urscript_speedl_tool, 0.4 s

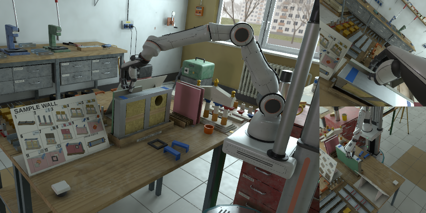R -131 469 1422, -3 100 0, -72 -2 69, 7, tips 21 52 177, 33 80 178, 8 80 178, -15 61 79, -31 59 72. Base. Camera 759, 3 36 93, 100 -9 0

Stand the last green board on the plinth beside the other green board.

speedl(in_tool([-0.001, 0.000, 0.012, -0.04, -0.01, 0.00]), a=5)
rq_move(255)
set_thumb([0.000, 0.000, 0.000])
set_index([0.000, 0.000, 0.000])
set_middle([0.000, 0.000, 0.000])
set_ring([0.000, 0.000, 0.000])
set_little([0.000, 0.000, 0.000])
set_base([0.000, 0.000, 0.000])
